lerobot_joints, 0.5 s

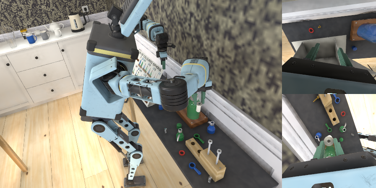R joints 130 51 -109 113 94 -88 147, 453 -280 264, 1 -15 -99, -100 -4 0, 30. L joints 117 56 -101 132 -91 84 -106, 363 222 221, 0 0 -100, -3 -100 0, 61. Torso joints 451. Base. Camera 141 -1027 941, 2 80 -61, 99 -11 -11
{"right_j1.pos": 129.7, "right_j2.pos": 51.5, "right_j3.pos": -109.4, "right_j4.pos": 113.0, "right_j5.pos": 94.0, "right_j6.pos": -88.5, "right_j7.pos": 147.0, "right_grip.pos": 27, "left_j1.pos": 117.0, "left_j2.pos": 55.7, "left_j3.pos": -100.7, "left_j4.pos": 131.9, "left_j5.pos": -91.5, "left_j6.pos": 83.6, "left_j7.pos": -105.7, "left_grip.pos": 55, "t1.pos": 451.4, "forward.pos": 0.0, "left.pos": 0.0, "turn_left.pos": 0.0}

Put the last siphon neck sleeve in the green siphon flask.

{"right_j1.pos": 133.1, "right_j2.pos": 33.5, "right_j3.pos": -104.6, "right_j4.pos": 103.3, "right_j5.pos": 103.5, "right_j6.pos": -91.5, "right_j7.pos": 154.3, "right_grip.pos": 0, "left_j1.pos": 117.2, "left_j2.pos": 55.8, "left_j3.pos": -100.5, "left_j4.pos": 132.0, "left_j5.pos": -91.3, "left_j6.pos": 83.7, "left_j7.pos": -105.7, "left_grip.pos": 55, "t1.pos": 450.8, "forward.pos": 0.1, "left.pos": 0.0, "turn_left.pos": 0.0}
